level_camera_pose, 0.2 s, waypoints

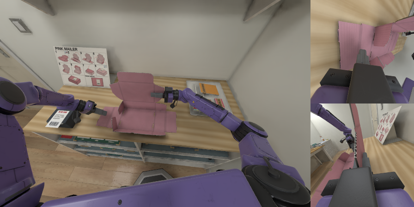R -15 479 449, -100 0 7, 7 7 99, 6. L -331 581 373, 66 74 13, 75 -65 -15, 0. Base. Head -8 52. Camera 1449, 0 79 61, 100 0 0
R496620362400500507507507599006 L417645343566574513575435485000 B500500500 E500500

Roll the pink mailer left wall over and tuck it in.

R496620362400501507507507600000 L402645341560580501580440496000
